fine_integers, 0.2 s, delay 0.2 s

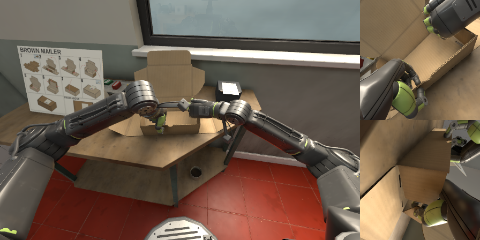R 558 -119 45, 87 -2 -49, 1 100 -2, 0, tips 13 38 124, 26 49 124, 2 49 125, -13 49 121, -27 48 109. L 449 31 43, -10 2 -99, -98 17 10, 0, tips 19 -35 105, 19 -55 104, 7 -45 63, -10 -43 56, -22 -42 51. Base. Head -5 44. Camera 102 -8 422, 72 -7 -69, -9 -100 0
55790,-11870,4539,1,20886,-227,0,1328,3787,12385,2648,4947,12385,237,4936,12459,-1256,4924,12086,-2743,4837,10859,44885,3131,4251,19798,-23502,-1244,0,1887,-3548,10497,1924,-5490,10401,680,-4524,6280,-1036,-4258,5571,-2210,-4210,5058,0,0,0,-916,7637

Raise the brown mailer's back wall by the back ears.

55837,-11980,3668,42,21135,-272,0,2429,7687,10185,1950,3515,11642,475,3965,11951,-1160,4450,11881,-2635,4742,10816,45006,3397,6292,19750,-23509,-1286,2198,1657,-1732,10718,1674,-7062,10740,631,-4347,7168,-1031,-4084,6266,-2135,-3969,5637,3,0,1,-916,7637
